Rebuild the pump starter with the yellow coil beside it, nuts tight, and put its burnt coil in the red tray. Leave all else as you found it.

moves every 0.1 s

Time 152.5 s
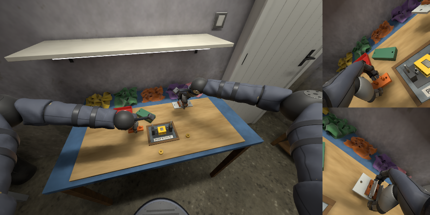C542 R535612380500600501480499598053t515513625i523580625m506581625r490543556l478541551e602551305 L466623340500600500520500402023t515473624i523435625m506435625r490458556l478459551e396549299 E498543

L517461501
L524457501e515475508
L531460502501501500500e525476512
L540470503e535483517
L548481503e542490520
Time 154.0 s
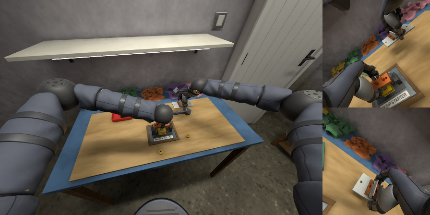C542 R535612380500600501480499598053t515513625i523580625m506581625r490543556l478541551e602551305 L502616343501600502518502402023t514473624i523435625m506435625r490457556l478459551e428546314 E498543

hold
hold
L500502500500499500500
L500504499500498500500
L500508499
L500511500
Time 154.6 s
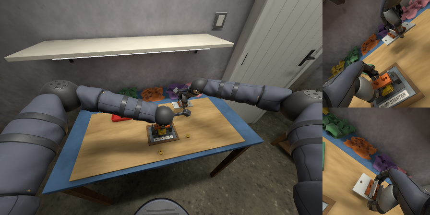C542 R535613380500600501480499598053t515513625i523580625m506581625r490543556l478541551e602551305 L502618343501600502520501402023t514473624i523435625m506435625r490457556l478459551e429547314 E498543

Rt502523496 L500511500
L500508500
L500507499
L500506499
hold
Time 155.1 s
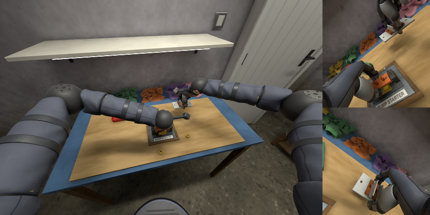C542 R535613380500600501480499598053t515513625i523580625m506581625r490543556l478541551e602551305 L502623343501600502520502402023t514473624i523435625m506435625r490457556l478459551e430550314 E498543

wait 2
Lt501489497i499506498m500506498
L500500500500499500500t500501500i500501500m500501500
Lt500501500i500498500m500498500
L500499499500500500500t500502500i500497500m500497500
L500493499500501500500t500502500i500496500m500496500
L499484500t500507500i500493500m500492500r500501502l500501501e498487499
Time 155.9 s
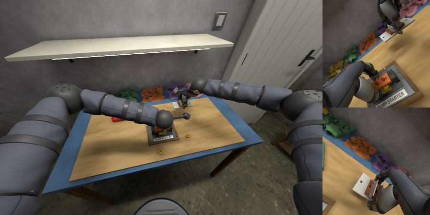C542 R535613380500600501480499598053t515513625i523580625m506581625r490543556l478541551e602551305 L502622343501600502520501402029t514476625i523432625m506432626r490457556l478459551e430550314 E498543

L499470500t501514500i500485500m500485500r500502504l501502505e497479498
L500458500t501518500i500481500m500481500r500501503l500501504e496476497
L500453500r500501506l500501503e495473495
L499455500500501500500l501501504
L495468505500504500500r500501505l501501504
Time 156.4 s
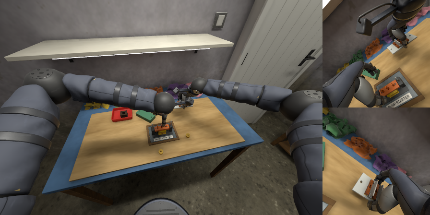C542 R535612380500600501480499598053t515513625i523580625m506581625r490543556l478541551e602551305 L502601343501600502520502402069t515495625i523411626m506411626r490459563l478461556e427537312 E498543

R499498499 L489482513500509500500r500500502l501500503
R497498497 L480499523499516500500r500500501
R494496494 L472512531499521500500r500500501
R488493487 L469521535500524500500l500500501e462515488
R483490480 L469525536500525500500
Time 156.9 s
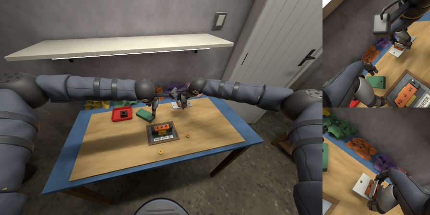C542 R533611377500600501480499598053t515513625i523580625m506581625r490543556l478541551e602550305 L491602356501600501489501401070t515496625i523411626m506411626r490460566l479461559e411539307 E498543

R478489474 L471531533500524500500
R475490470 L473535530500522500500
R473492468 L476536527500520500500
R472494468e489493506 L479533524501517500500
R472496468e487493507 L484525517501512500500
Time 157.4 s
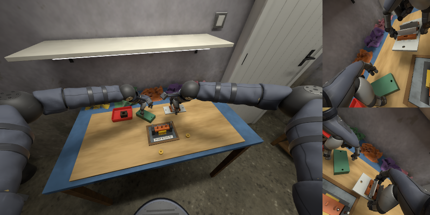C542 R521607363500600501480499598053t515513625i523580625m506581625r490543556l478541551e599547307 L479618370500600499454500411070t515496625i523411626m506411626r490460566l479461560e403551304 E498543

R472498467 L490515510500507500500
R473500467 L496507504500503500500
R474500469
R478500475
R483501480
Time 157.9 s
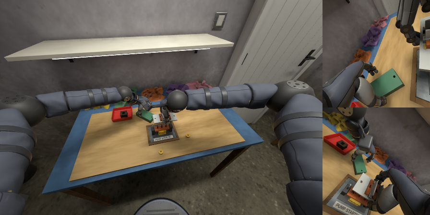C542 R505606346500600501480499598053t515513625i523580625m506581625r490543556l478541551e590546312 L475623374500600500446500416070t515496625i523411626m506411626r490460566l479461560e403553304 E498543

R490504488 L500500500
R496507495
R500505499
hold
hold
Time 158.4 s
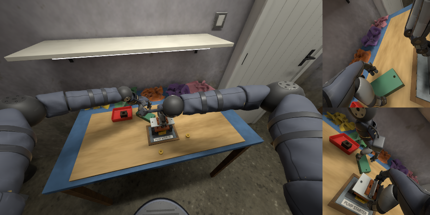C542 R502608342500600501480499598053t515513625i523580625m506581625r490543556l478541551e588548313 L475623375500600500446500416070t515496625i523411626m506411626r490460566l479461560e402553304 E498543

hold
R499501500e501497500 L500504499500501500500e501498502
R499504500500499500500 L500510499
R499507500 L500515500
R500510500499499500500 L500517500
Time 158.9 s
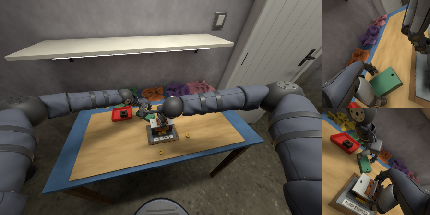C542 R502611342500600500479500598053t515513625i523580625m506581625r490543556l478541551e588548313 L475628374500600500445500416070t515496625i523411626m506411626r490460566l479461560e403554305 E498543

R500511500 L500514500
R500511500 L500509500
R500510499 L500505499
R500508499
R500505500
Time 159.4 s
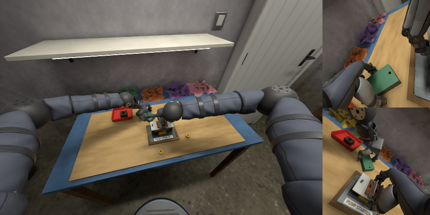C542 R502616342500600500479500598053t515513625i523580625m506581625r490543556l478541551e587552313 L475632374500600500445500416070t515496625i523411626m506411626r490460566l479461560e404557305 E498543

hold
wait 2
L500499500t500496500i500504500m501505500
R500500500 L500499501
R500502500 Lt500496500i500504500m500505500
R500504500 Lt500496500i500504500m500505500
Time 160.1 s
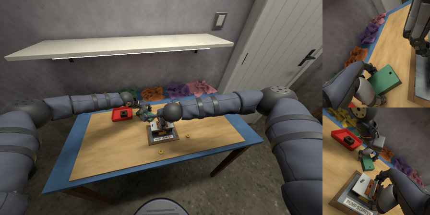C542 R502617343500600500479500598053t515513625i523580625m506581625r490543556l478541551e587552313 L475631375500600500445500416062t515492625i523415626m507416626r490460566l479461560e404557305 E498543

R500505500 Li500504500m500505500
R500506500 Lt500496500i500504500m500505500
R500506500 Lt500496500i500505500m500501500
R501507500t500523496i499489500m500491498 Lt500501500i500505500
R501507500500500500500 Lt500497500i500501500m500503499
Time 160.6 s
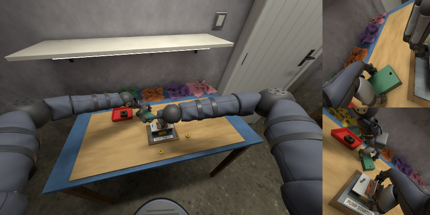C542 R502619343500600500479500598053t515513625i523580625m506580625r490543556l478541551e587554314 L475631375500600500445500416056t515490625i523420626m506419626r490460566l479461560e404557305 E498543

Lt500488499i500504499m500507498r500500498l500500498
Lt501479498i499507499m500510498r500500497l501500497
Lt501477497i499509499m500511498r500500497
L500497500t502477497i499511499m499513498r500500497l501499497
L500493500m499513497r500500497
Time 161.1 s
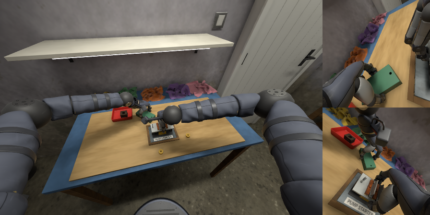C542 R502621343500600500479500598053t514513624i523580626m506581625r490543556l478541551e587555313 L475631375500600500445500416053t515488625i523421625m506421626r490460563l479461556e404557305 E498543

L500487500r500500497l500500498
L500485500t501477496r500500497l500500498
L500486500
L500488500m500512497r500499497l500499498
L500493500
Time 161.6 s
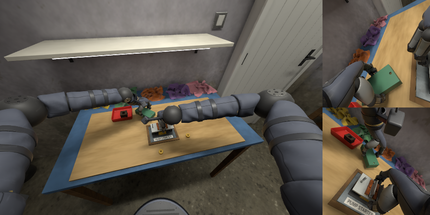C542 R502621343500600500479500598053t514513624i523580626m506581625r490543556l478541551e587555313 L475624375500600500445500416053t516489624i523421625m506421625r490460559l479460553e403554304 E498543

hold
Rt502523496 Lr500499499l500499499
hold
Rt501518498i500492499m500493499
Rt500506500i500497500m500497500 Lt500477496r499499499l500499499
Rt500499500i500501500m500501500
Rt500498500i500502500m500502500
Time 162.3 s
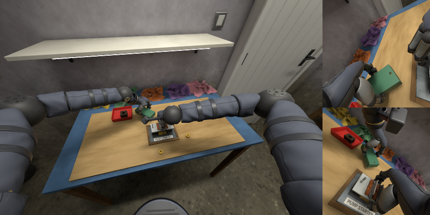C542 R502620343500600500479500598055t515511625i523581626m506581625r490543556l478541551e587555313 L475624375500600500445500416053t515489624i523421625m506421625r490458556l478458551e403553304 E498543

Rt500497500i500503500m500503500
R500494499t500497500i500504500m500504500e499492501
R500486499t500495500i500506500m500505500r500500503l500500503
R500473499m500504500r500499504l500499503
R500463500r500498507l501498506
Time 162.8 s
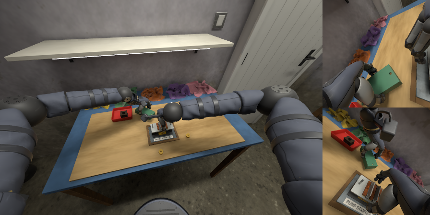C542 R502614343499600500479500598067t514506625i523588626m506587625r490542559l478541553e588550313 L475624375500600500445500416053t515489624i523421625m506421625r490458556l478458551e403554304 E498543

R500458500l500499503 L500499499
R501460499r500501503l500500503e502478497
R508472501r500500502l500500502e510481494
R516486503r500500502
R522504504r500499502
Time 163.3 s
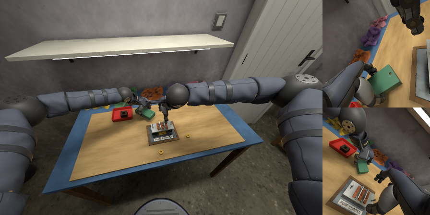C542 R505598343500600500479500598069t514505625i523589626m506588625r490541564l478540558e592541311 L475624375500600500445500416053t515489624i523421625m506421625r490458556l478458551e403554304 E498543

R522516505l501500501
R517519503
R510514502
R505508500l500499501
hold
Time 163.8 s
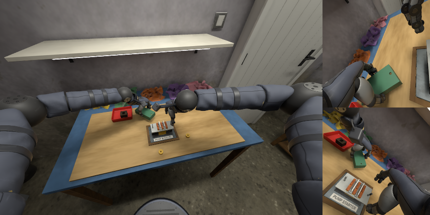C542 R513605345500600500479500598069t514505625i523589626m506588625r490541566l479540559e598546307 L475624374500600500445500416053t515489624i523421625m506421625r490458556l478458551e403554304 E498543

hold
hold
R507498498t501507500i500494500m500492500 L502494498500498500500
R516496494t501510500i500491500m500488500 L505485495500496500500
R526496490t500510500i500490500m500488500 L509472490500493500500
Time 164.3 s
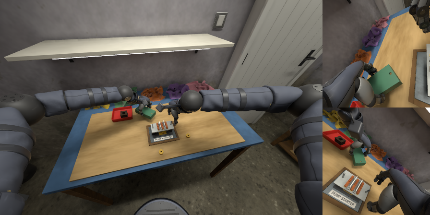C542 R518604343500600500479500598053t515512625i523581626m506579625r490540566l479539560e602546305 L477620373500600500449500414053t515489624i523421625m506421625r490458556l478458551e403552304 E498543

R533501488t500510500i500490500m500495500e530500479 L513462485500491500500e500476498
R533516488t500508500i500494500m500495500e528507478 L515458483500489501500e502472499
R529532489t500503500i500495500m500497500e524516480 L515461482500488501500e505474500
R528542490m500499500e521521481 L518474479500485500500
R527542491t500506499i500495499m500496499r500500499l500501499e520521480 L522489475500481500500e506492503
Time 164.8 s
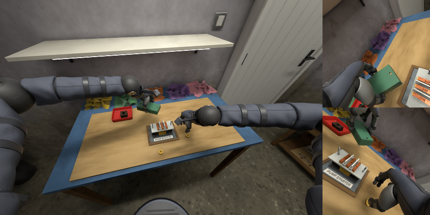C542 R533616338500600500479500598038t515520625i523573626m506573625r490540566l479539560e616552294 L484603364500600500468500405053t515489624i523421625m506421625r490458556l478458551e404540304 E498543

R521533492t500502500i500500499m500499500r500499500e515516484 L528500467500477500500e528494513
R514521494 L533505462499473500500e540493517
R507509497r500500501l500500501 L532506464500474500500e545496517
R503503499t500499500m500501500 L527506469500478500500e540498513
L518505479499484500500e531502509
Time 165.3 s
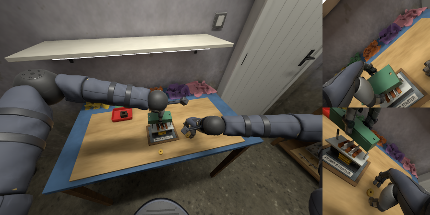C542 R540626335499600500479500598036t515522625i523573625m506572625r490540566l478539560e620556289 L500605345500600501514501401053t515489624i523421625m506421625r489458556l478458551e423538311 E498543

L510505487499491500500e518503505
hold
L500501498500499500500
R499500500
hold
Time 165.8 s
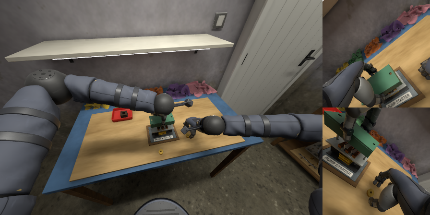C542 R539626335500600500479500598036t515521625i523573625m506572625r490540566l478539560e621556289 L502606343500600501520500402053t515489624i523421625m506421625r489458556l478458551e428539313 E498543

L500500500
R500504501500501500500 L500503500500499500500
R500509502 L500507500t502477497
R500513501 L500513500500499500500
R500515500 L500517500
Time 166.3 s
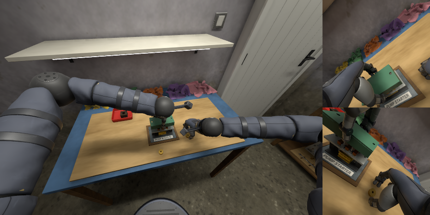C542 R539630336500600500479500598036t515521625i523573625m506572625r490540566l478539560e620558290 L502609343500600500521500402053t515489624i523421625m506421625r490458556l478458551e428541313 E498543

R500512500 L500516500
R500508500 L500512500
L500510500
R500501500 L500508500
L500504500
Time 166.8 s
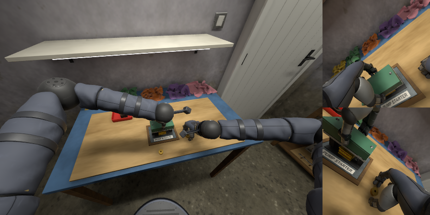C542 R540633336500600500480500598036t515521625i523573625m506572625r490540566l478539560e619561290 L502616343500600500521500402053t516489624i523421625m506421625r489458556l478458551e429545314 E498543

hold
hold
Rt500505500i500497500m500496500
R500499499t500506500i500496500m500495500
Rt500506500m500495500
Rt500505500i500496500m500495500
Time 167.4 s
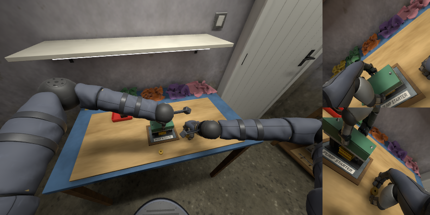C542 R540633336500600500480500598026t515527625i523569625m506567625r490540566l478539560e619560290 L502616343500600500521500402053t516489624i523421625m506421625r489458556l478458551e429545314 E498543

Rt500505500i500496500m500495500
Rt500505500m500495500
Rt500500499i500496501m500499500
Rt500499499i500496500
Ri500495500m500500499
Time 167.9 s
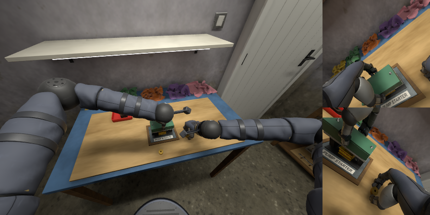C542 R540633336500600500480500598021t515528624i524563626m506564626r490540566l478539560e619560290 L502616343500600500521500402053t516489624i523421625m506421625r490458556l478458551e429545314 E498543

Rt500505499i500498499m500497499
Rt501514497i499496499m500494498r500500497l501500498
Rt502518496i499494498m499493498
R500497500t502516496i499493498r500500497l501500497
R500493500m500492497r500500497
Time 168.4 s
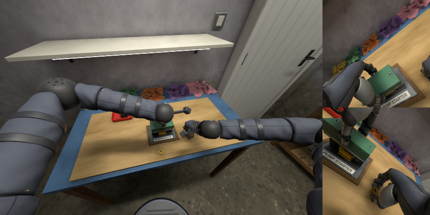C542 R540633336500600500479500598017t516531624i524563626m506563625r490540563l479539557e620560290 L502616343500600500521500402053t516489624i523421625m506421625r490458556l478458551e429545314 E498543

R500488500t501514496i499492498r500500497l501500497
R500485500r500500497
R500486500 L500500499
R500489499r500500497l500500498e501490500
R500493500e501493500
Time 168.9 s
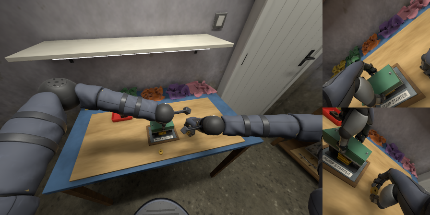C542 R540626336500600500480500598017t516531624i524563626m507563625r491540559l479540554e620557289 L502617343500600500521500402053t516489624i523421625m506421625r490458556l478458551e429546314 E498543

hold
Rr499501498l500501498 Lt500477496
hold
Lt500482498i500508499m500509498
Rr500502499l500501499 Lt500494500i500503500m500503500
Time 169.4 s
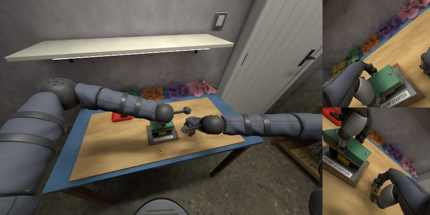C542 R540626336500600500479500598017t516531624i524563626m507563625r490541557l479541552e620556289 L502616343500600500521500402053t515489624i524421625m506421626r489458556l478458551e429545314 E498543

R499499500500499500500 Lt500501500i500499500m500499500
R498497500500493500500 Lt501502500i500498500m500498500
R496492501500485500500 L500498500t501503500i500497500m500497500
R493487502500473500500 L500492500t500504500i500496500m500496500e499491499
R489482504500463500500e504478495 L500484500t500505500i500493500m500493500r500500503l501502503e500493499
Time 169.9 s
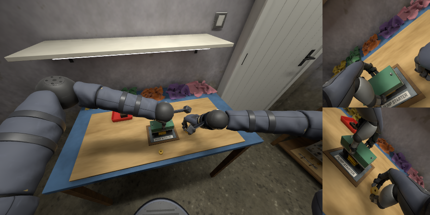C542 R537622336500600500451500587017t516531624i524563626m507563625r490542556l478541551e622553287 L502614343500600501521501402062t516494624i524417626m507417626r490458556l478458551e429544314 E498543

R489480505500462500500t501515495i498492497m499491496r500501500e499473499 L500477500t499502500r500501504l501503504e498486498
R490481504500465500500t501517495i498491497m499490496e497477502 L499473500r500500505l500501504
R491483504500467500500t501519493i498490496m499489495e494484505 L499472498r500500504l500501502
R491484504500467501500t501521493e492491508 L500480491r500500503l500500502
R491484504500467501500e490497511 L500490485
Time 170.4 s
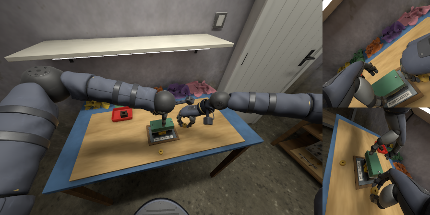C542 R532612339500600500409500541017t516531624i524562625m506563625r490543556l478541551e620543289 L502602340500600501521500402068t515495624i524412626m507412626r490458563l478460556e428536312 E498543

R490484504500465500500 L499495479r500500502l501500502
R488486503500460500500 L499500465
R486488503500455500500 L499507454l501500502
R486492504500453501500e465510531 L499522456r500501501
R486496505500452501500e459507532 L499537463e514518506
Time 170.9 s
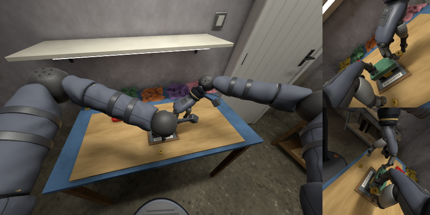C542 R526606341500600500407500464017t515531624i524562625m506562625r490543556l478541551e608547301 L501607321500600501521501402068t515495624i524412626m507412626r490459565l479460559e429537313 E498543

R486499506501451500500e452507531 L499546472r500501501l500500501e515524507
R486500506501451500500e448505529 L500546479r500501501e515526506
R486501505500452499500e445503525 L500536485e510524504
R486499505500452499500e443501521 L500522490
R487500504501454499500e448501515 L499510495
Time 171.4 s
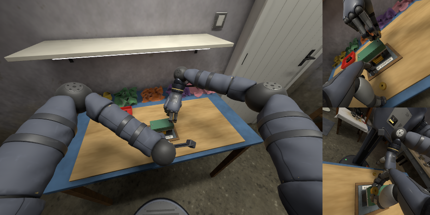C542 R518606344499600500471500404017t515531624i524562625m506562625r490543556l478541551e581550315 L501626312500600500521500402068t515495624i524412626m507412626r490460566l478460559e436550315 E498543

R488500504501458500500e454499510
R493504503501470499500e467499506
R497506502500484499500t500517495i499492498m500491497e482500502 L501500500
R499504501500493500500t500514495i499494498m500493497e492500501
Re497501501
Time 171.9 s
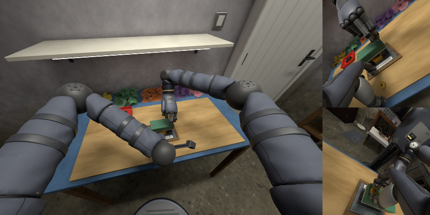C542 R515608345499600500509500400017t515530624i524562625m506563625r490543556l478541551e566550318 L501626312500600500521500402068t515495624i524412626m507412626r490460566l478460559e437550315 E498543

Rt500514496m500492497
hold
hold
R501501500
R501502500
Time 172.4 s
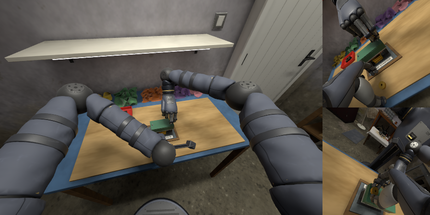C542 R515608345499600500509500400017t515530624i524562625m506563625r490543556l478541551e566551319 L501626312500600500521500402068t515495624i524412626m507412626r490460566l478460559e437550315 E498543

R501503500
R501503500
R500503500
R500502499500502500500
R500501499500510500500
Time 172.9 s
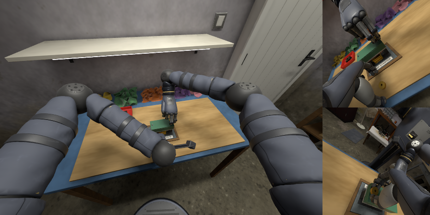C542 R515610345499600500506500400018t515530624i524562625m506563625r490543556l478541551e566552318 L501626312500600500521500402068t515495624i524412626m507412626r490460566l478460559e437550315 E498543

R500500500500520500500
R500500500500532500500t502515496e526501496
R500500500500543500500
R500500499500549500500t502516495i498493498m500491496e545500489
R501500499500553501500t502518494i498492498m500490496
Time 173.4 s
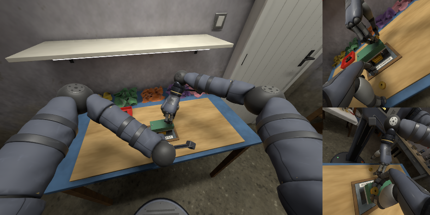C542 R515610345500600501439501421017t515530624i524562625m506563625r490543556l478541551e581553315 L501627312500600500521500402068t515495624i524412626m507412626r490460566l478460559e437551315 E498543

R501500500500554501500t502520493i498491497e550494480 Le500499500
R501500500500554500500t502521493m499489495
R501500500500554500500e539485478
R500500500500552501500e529473480
R500500500500543501500
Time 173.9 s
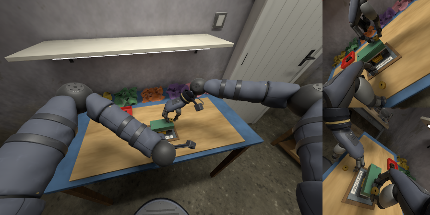C542 R515610345500600500400500507017t515531624i523562625m505563625r490543556l478541551e603545305 L501626312500600500521500402068t515495624i524412626m507412626r490460566l478460559e437550315 E498543

R501500500500534500500e507469490
R500500500500530500500
R500500500500529500500t502518494i499491498
R501500499500527499500t501516495i499492498m501491496e492475498
R501500499500526499500t501514496i499493499m501492497e499494499
